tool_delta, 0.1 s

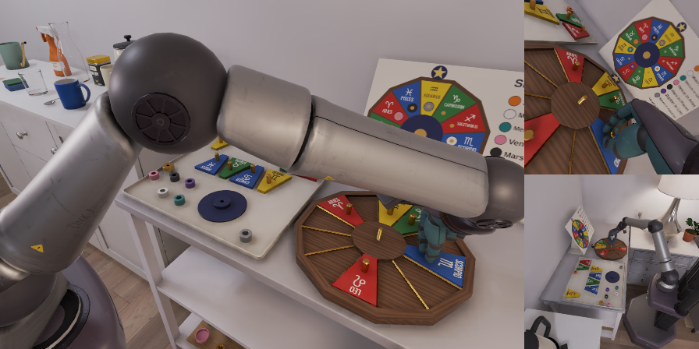R 285 419 380, 8 100 -4, 30 1 95, 4, tips 15 36 124, 24 54 125, 6 57 125, -10 41 59, -21 40 53. Base. Camera 462, -1 55 84, 100 3 0

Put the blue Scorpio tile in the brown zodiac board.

R500500500500500500497t500502499i500500500m500499500r500500500l500500500 B500500500
